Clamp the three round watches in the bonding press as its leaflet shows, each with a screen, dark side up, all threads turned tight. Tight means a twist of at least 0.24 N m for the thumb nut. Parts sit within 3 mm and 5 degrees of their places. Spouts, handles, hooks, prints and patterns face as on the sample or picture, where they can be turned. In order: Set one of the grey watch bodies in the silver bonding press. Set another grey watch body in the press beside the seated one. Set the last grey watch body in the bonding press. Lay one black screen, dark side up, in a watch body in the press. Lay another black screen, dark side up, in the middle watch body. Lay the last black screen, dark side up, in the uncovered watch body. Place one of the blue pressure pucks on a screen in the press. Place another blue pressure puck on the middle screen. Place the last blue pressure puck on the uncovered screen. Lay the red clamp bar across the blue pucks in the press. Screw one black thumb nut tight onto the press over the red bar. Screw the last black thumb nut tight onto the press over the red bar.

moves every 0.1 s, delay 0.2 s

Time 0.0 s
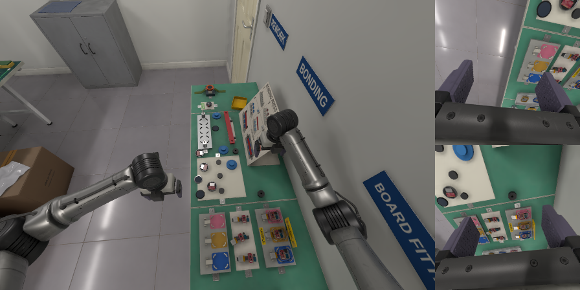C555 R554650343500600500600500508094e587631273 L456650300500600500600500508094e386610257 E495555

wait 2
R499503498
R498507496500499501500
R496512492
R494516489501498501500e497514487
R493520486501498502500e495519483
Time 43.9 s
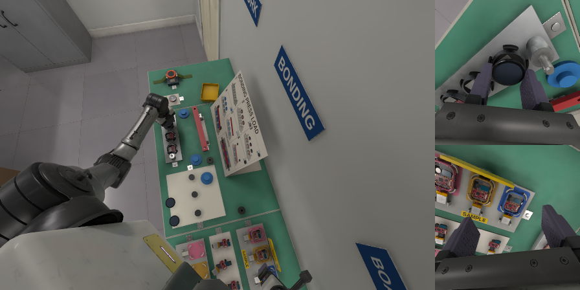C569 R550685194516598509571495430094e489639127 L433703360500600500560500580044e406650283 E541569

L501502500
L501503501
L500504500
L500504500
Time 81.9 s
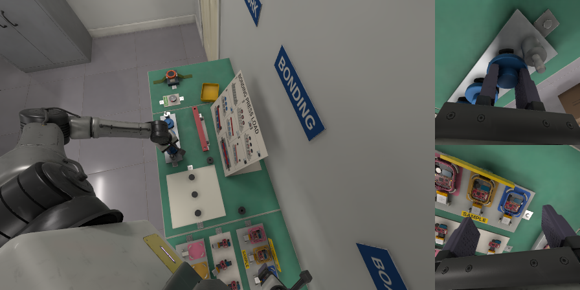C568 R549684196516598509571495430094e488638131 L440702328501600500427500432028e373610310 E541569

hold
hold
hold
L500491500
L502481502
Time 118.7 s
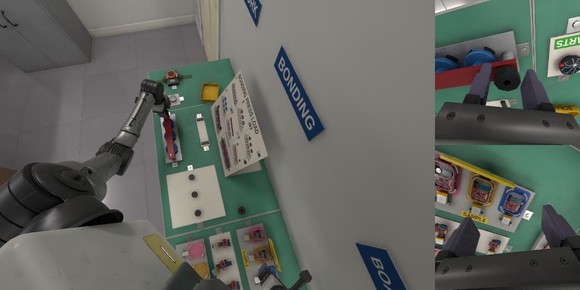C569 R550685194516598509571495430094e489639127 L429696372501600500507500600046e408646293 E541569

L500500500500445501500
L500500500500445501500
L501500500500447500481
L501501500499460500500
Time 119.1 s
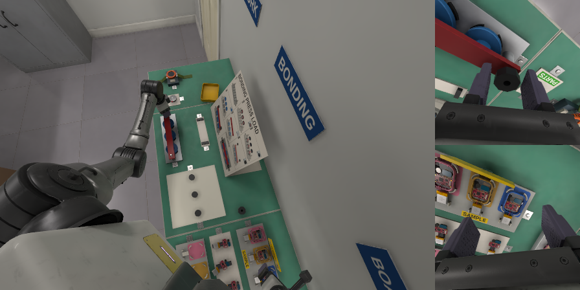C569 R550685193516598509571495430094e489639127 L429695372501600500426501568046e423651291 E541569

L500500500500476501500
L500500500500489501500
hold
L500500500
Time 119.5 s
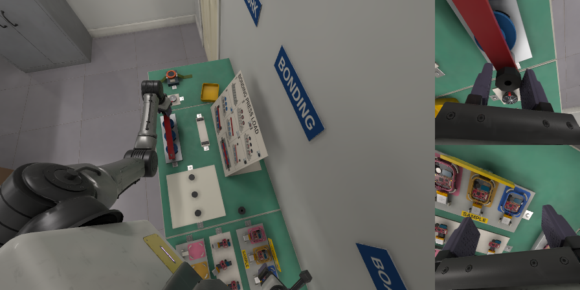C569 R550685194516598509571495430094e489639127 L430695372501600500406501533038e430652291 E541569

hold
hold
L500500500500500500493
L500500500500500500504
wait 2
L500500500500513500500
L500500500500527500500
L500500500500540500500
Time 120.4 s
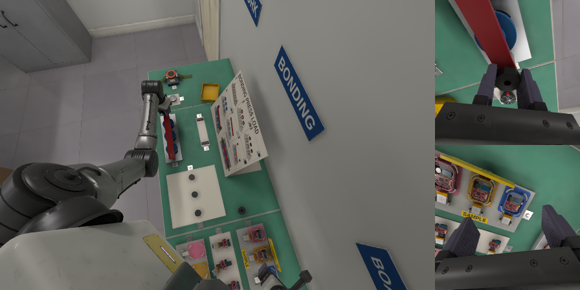C569 R550685194516598509571495430094e489639127 L429695372500600500406501533032e429652291 E541569

L500500500500549500500
L500500500500555500500
L500500500500556500500
L500500500500556500500e469491505
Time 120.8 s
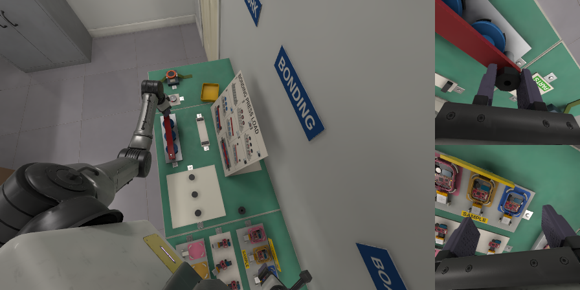C569 R550685194516598509571495430094e489639127 L429695372500600500442501581032e420650291 E541569

L500500500500555499500
L500500500500555499500
L501500500501555499500
L501500500501556499500
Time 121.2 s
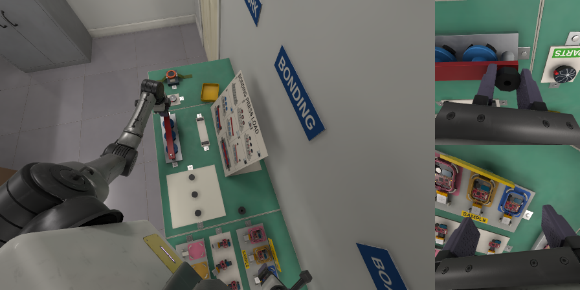C569 R550685194516598509571495430094e489639127 L429695372500600499509501600032e410647293 E541569

L501500500501556499500
L500500500501556499500
L501500500501556499500
L501500500500556499500
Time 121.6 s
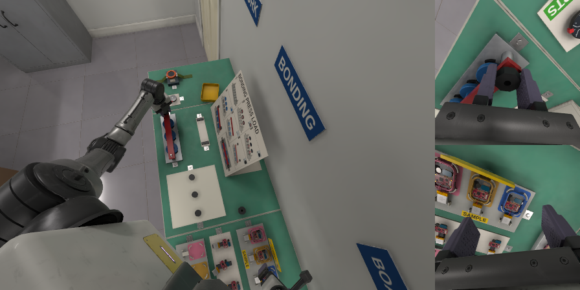C568 R549684196516598509571495430094e488638131 L429694376500600500578500563032e400640300 E541569

L501500500500553499500
L500500500500540499500
L500500500500527499500
L501500500500520499500
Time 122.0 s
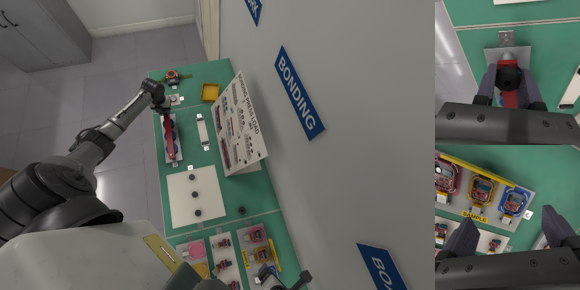C568 R549684196516598509571495430094e488638131 L429694376500600500598500481032e392632305 E541569

L501500500500518499500
L501500500500518499500
L500500500500521499500
L500500500500533499500
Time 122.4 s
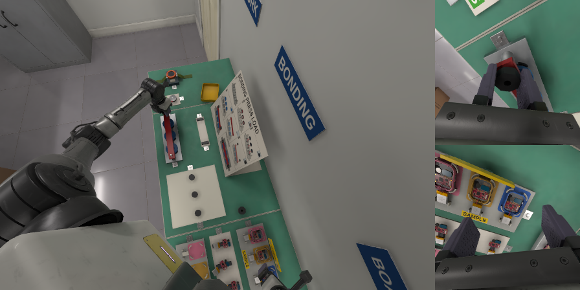C568 R549684196516598509571495430094e488638131 L429694376500600500588500453032e390630306 E541569

L501500500500546499500
L501500500500554499500
L501500500500555499500
L501500500500556499500
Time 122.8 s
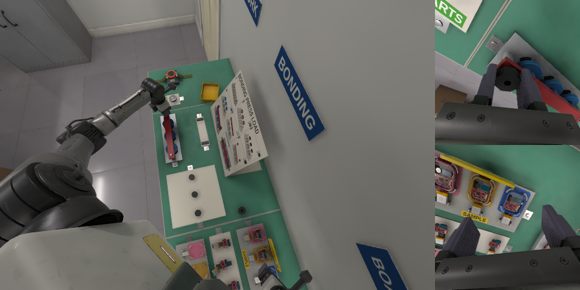C568 R549684196516598509571495430094e488638131 L429694376500600500560500420032e388627308 E541569

L500500500500553499500
L500500500500541499500
L501500500500527499500
L501500500500520499500
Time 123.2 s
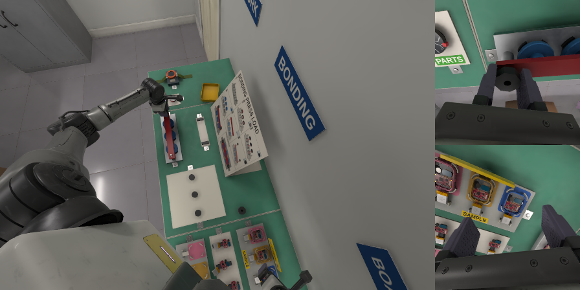C568 R549684196516598509571495430094e488638131 L429694376500600500477500403032e385620313 E541569

L501500500500519499500
L500500500500518499500
L500500500500520499500
L501500500500533499500
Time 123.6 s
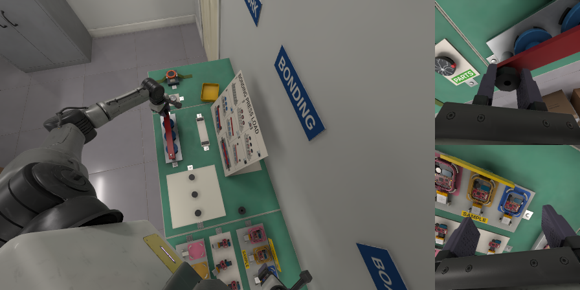C568 R549684196516598509571495430094e488638131 L429694376500600500452500412032e384619313 E541569

L501500500500545499500
L500500500500539499500
L500500500500527499500
L500500500500520499500
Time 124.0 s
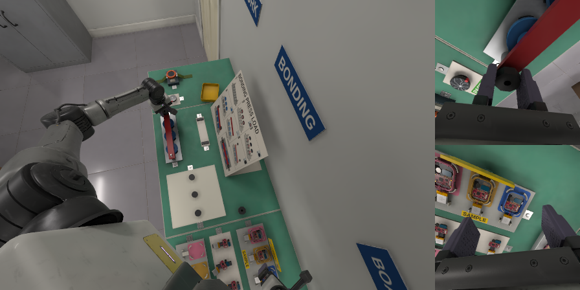C568 R549684196516598509571495430094e488638131 L429694376500600500414500449032e384615316 E541569

L501500500500518500500
L501500500500518500500
L500500500500521499500
L500500500500533499500
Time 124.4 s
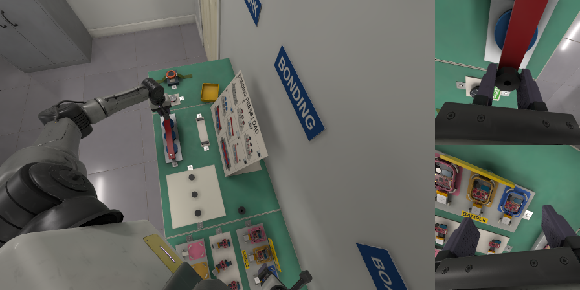C568 R549684196516598509571495430094e488638131 L429694376500600500403500476032e383614317 E541569

L500500500500544500514
L500500500500538500500
L500500500500525499500
L500500500500512500500
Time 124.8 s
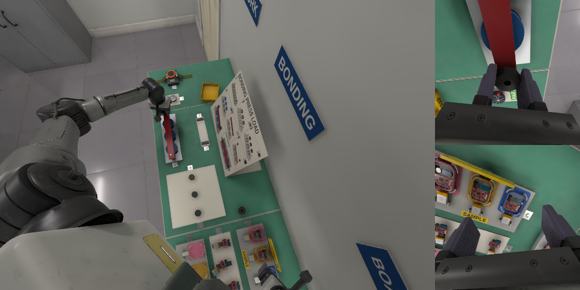C568 R549684196516598509571495430094e488638131 L429694376500600500403500526032e383612318 E541569

hold
hold
hold
hold
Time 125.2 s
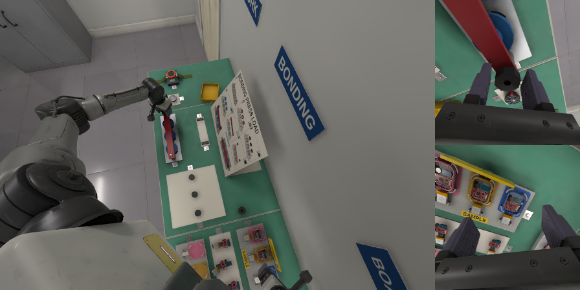C568 R549684196516598509571495430094e488638131 L429694376500600500409500541046e383611318 E541569

hold
L500500500500488500500
L500500500500474500500
L500500500500460500500
L500500500499450500500
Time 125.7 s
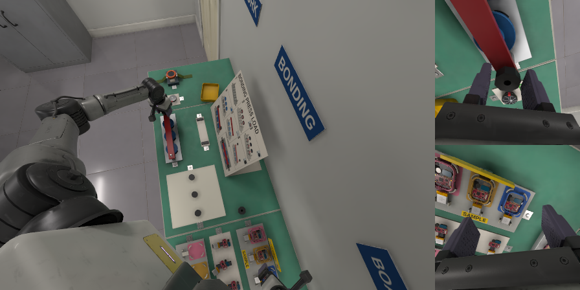C568 R549684196516598509571495430094e488638131 L429694376500600500405500530046e383612318 E541569

L501500500500446500500
L500500500500445500500e502511492
L500500500500445500500
L500501500500445500500
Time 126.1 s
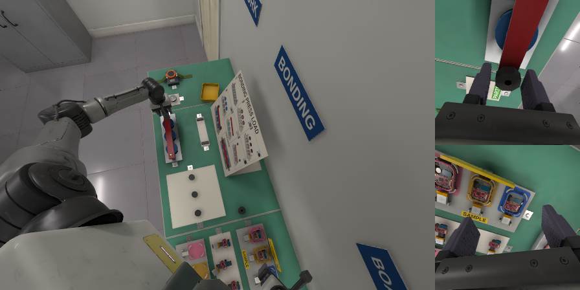C568 R549684196516598509571495430094e488638131 L429694376501600500412500452046e384615316 E541569

L500500500500445500500
L500500500499444500500
L500500500499445500500
L500500500500445500500
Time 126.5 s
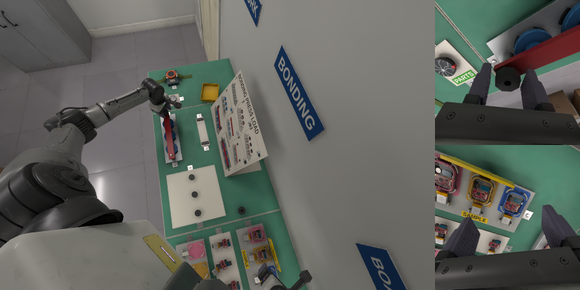C569 R550685194516598509571495430094e489639127 L429696372501600500473500404046e386621309 E541569

L500500500500445500500
L500500500500445500500
L501501500499445500500
L500500500499445500500
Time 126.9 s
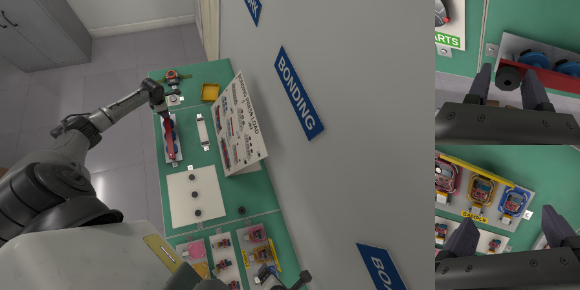C569 R550685194516598509571495430094e489639127 L429696372501600500550500414046e388626306 E541569

L500500500500444500500e511518489
L500500500500445501500
L500501499499445500500
L500500500500445500500
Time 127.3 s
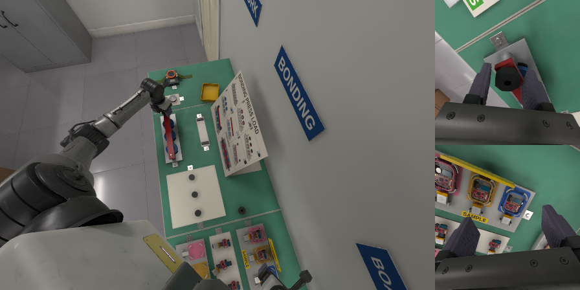C569 R550685194516598509571495430094e489639127 L429696372501600500594499466046e391631302 E541569

L500500500500445500500
L501500500500445500500
L501500500499445500500
L500500500499445501500
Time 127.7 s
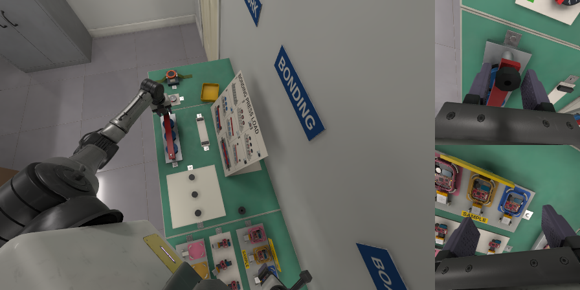C569 R550685194516598509571495430094e489639128 L429696372501600500590499544046e396638298 E541569

L500500500500445501500
L500500500500445500500
L500501500500445500500
L500500500500445500500
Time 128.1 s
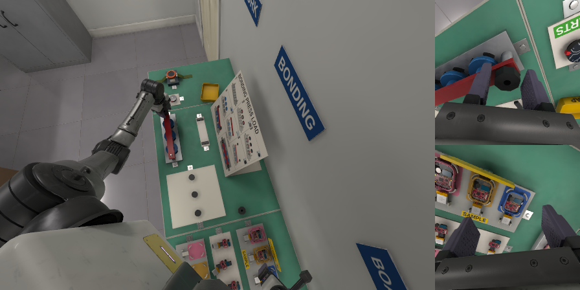C569 R550685194516598509571495430094e489639127 L429696372501600500532500595046e405644294 E541569

L501500500500445500500
L500500500499445501500e527508496
L500500500499445501500
L500500501500447500481
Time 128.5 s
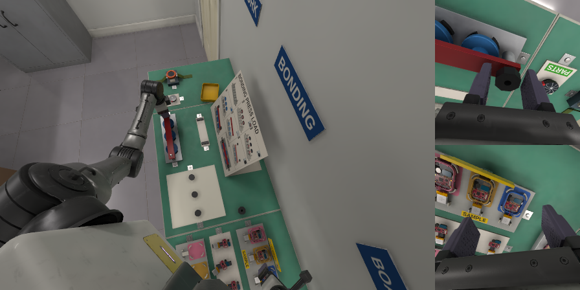C569 R550685194516598509571495430094e489639128 L429696372501600500454501589046e417649291 E541569

L500500500500460500500
L500500500500476501500
L500500500500489501500
L500500500
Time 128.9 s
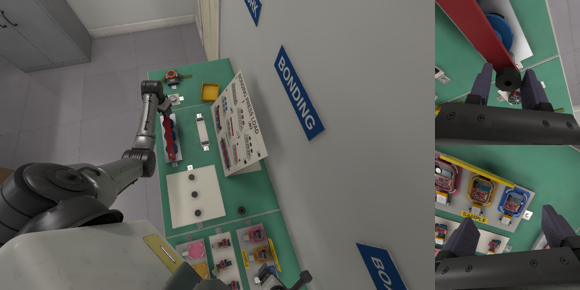C568 R549684196516598509571495430094e488638131 L429694375501600500410501543039e427650294 E541569

hold
hold
L500500500500501500493
L500500500500500500504
L500500500500500500500
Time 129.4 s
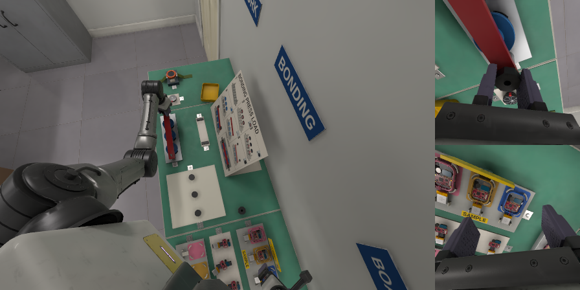C568 R549684196516598509571495430094e488638131 L429694376501600500407501537033e429650294 E541569

hold
hold
L500500500500512500500e490498500
L500500500500526500500
L500500500500540500500
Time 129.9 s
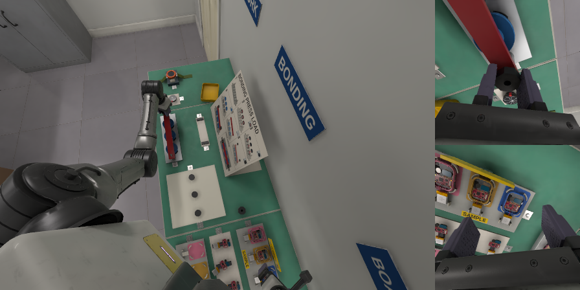C568 R549684196516598509571495430094e488638131 L429694376501600500408501539032e429650294 E541569

L500500500500549500500
L500500500500554500500
L500500500501555500500e469492504
L501500500501555499500
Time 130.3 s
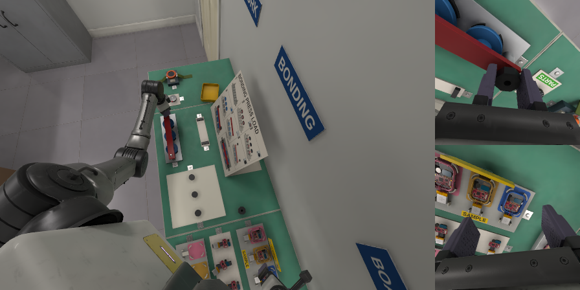C569 R550685194516598509571495430094e489639127 L429696372500600499446501584032e421650291 E541569

L500500500501555499500
L501500500501555499500
L501500500501555499500
L501500500501555499500
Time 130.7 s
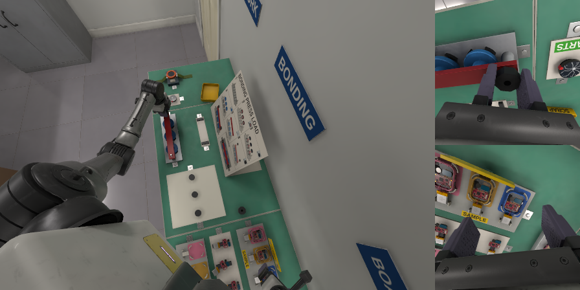C569 R550685194516598509571495430094e489639127 L429696372500600499532501595032e407645294 E541569

L501500500501555499500
L501500500501554499500
L501500500501555499500
L501500500500555499500
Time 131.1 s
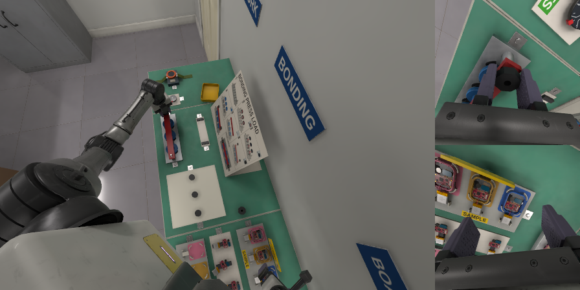C569 R550685194516598509571495430094e489639127 L429696372500600500590500544032e398639298 E541569

L501500500500555499500
L501500500500554499500
L500500500500554499500
L500500500500555499500
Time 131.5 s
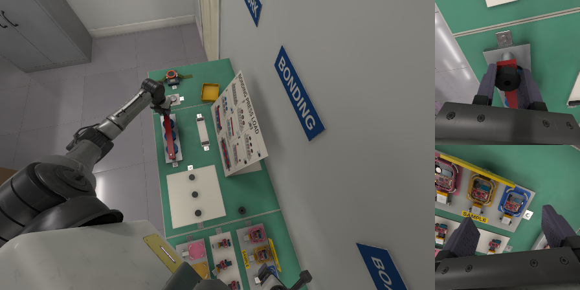C569 R550685194516598509571495430094e489639127 L429696372500600500594500467032e392633302 E541569

L501500500500555499500
L501500500500555499500
L501500500500555499500
L500500500500555499500
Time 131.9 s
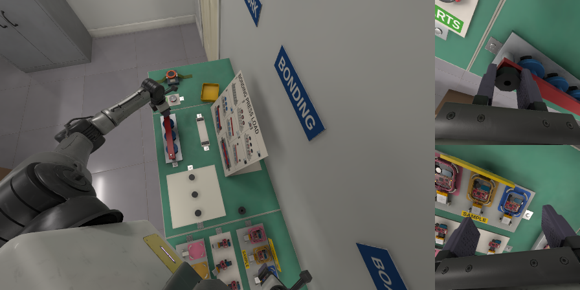C569 R550685194516598509571495430094e489639127 L429696372500600500552500414032e389628305 E541569

L500500500500555499500
L500500500500555500500
L500500500500554500500
L500500500500555500500
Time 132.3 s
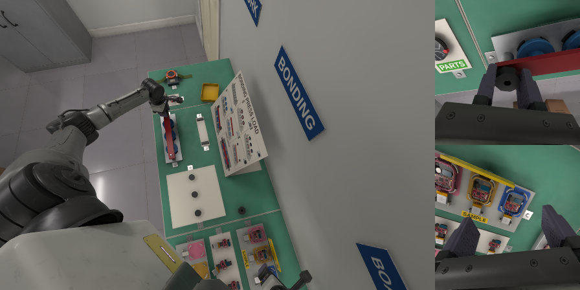C569 R550685194516598509571495430094e489639127 L429696372501600500465500406032e386621310 E541569

L500500500500555500500
L500500500500555499500
L500500500501555499500
L500500500501555499500
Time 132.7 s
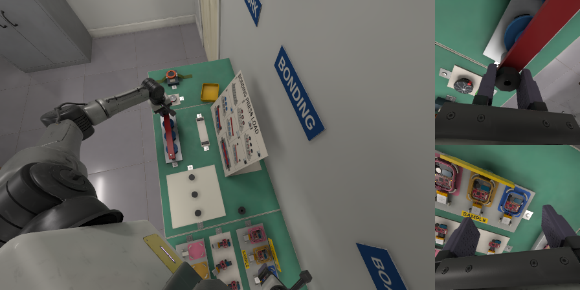C569 R550685194516598509571495430094e489639127 L429696372500600499409500458032e385616313 E541569

L501500500500552499514
L501500500500540499500
L500500500500525499500
L500500500500512499500
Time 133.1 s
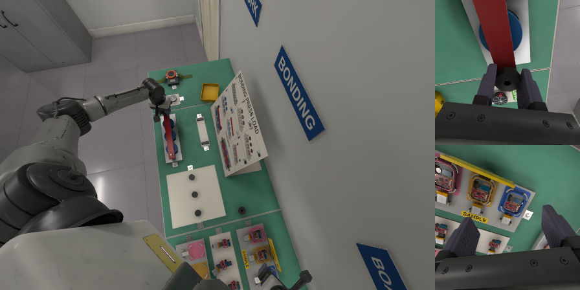C569 R550685194516598509571495430094e489639127 L429696372500600500404500527038e384613315 E541569

hold
hold
hold
hold
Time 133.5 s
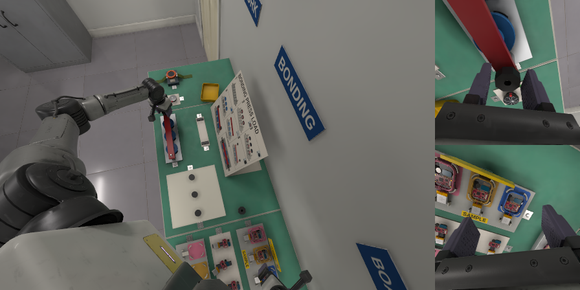C569 R550685194516598509571495430094e489639127 L429696372501600499407501537046e384613315 E541569

L500500500500488500500
L500500500500473500500
L500500500500459501500
L500500500500449501500
L500500500500444500500
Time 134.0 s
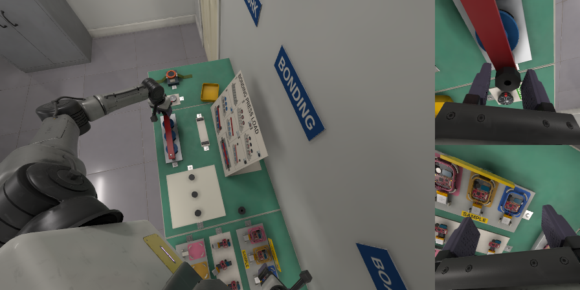C569 R550685194516598509571495430094e489639127 L429696372501600500401501513046e384614314 E541569

L500500500500443500500e502511492
L500500500499444500500
L501500500499443500500
L500500500500443500500
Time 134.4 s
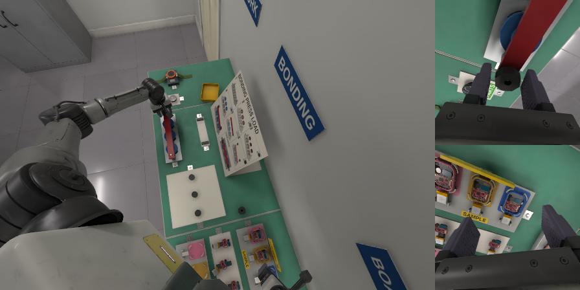C569 R550685194516598509571495430094e489639127 L429696372501600500422500438046e385618311 E541569

L500500500500443500500
L500500500500443500500
L500500500499443500500
L500500500499443500500
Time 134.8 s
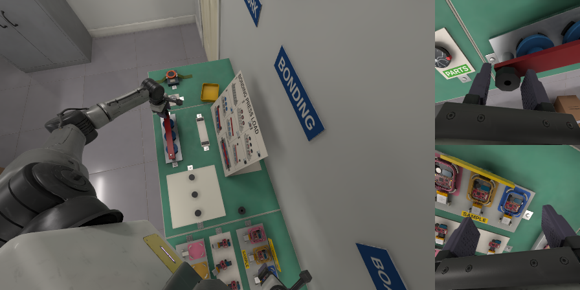C569 R550685194516598509571495430094e489639127 L430696372501600500482500402046e386622309 E541569

L500500500500443500500
L500500500500444501500
L500501500499444500500e510518489
L500501500500443500500
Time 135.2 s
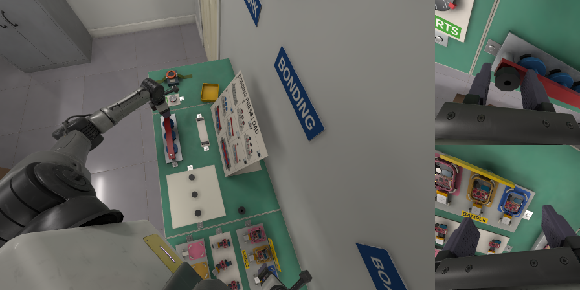C569 R550685194516598509571495430094e489639128 L430696372501600500560499420046e388627305 E541569

L500501499500443500500
L500499500500443500500
L500500501499443500500
L501500500499443500500
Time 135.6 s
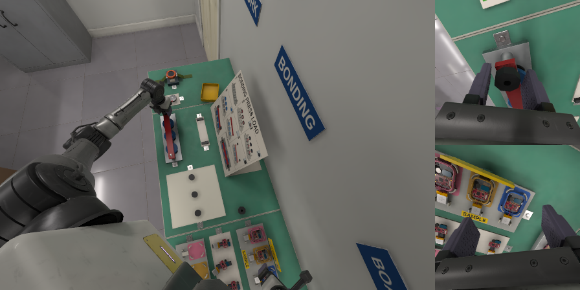C568 R549684196516598509571495430094e488638131 L429694375501600500600499499046e393634303 E541569

L501500500500444501500
L500500500500444501500
L500500500500444500500
L500500500500443500500
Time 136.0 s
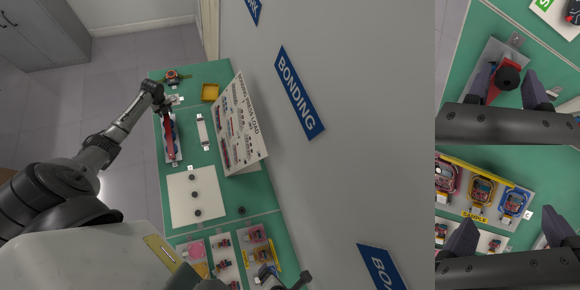C568 R549684196516598509571495430094e488638131 L429694376500600500569500572046e401641299 E541569

L500500500500443500500
L500500500499443500500
L500500500499446500480
L500501500500460501500
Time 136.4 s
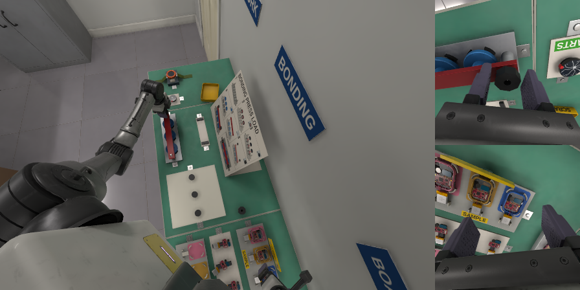C568 R549684196516598509571495430094e488638131 L429694376501600500504500600046e408645296 E541569

L500501500500475501500
L500500500500488500500
hold
hold
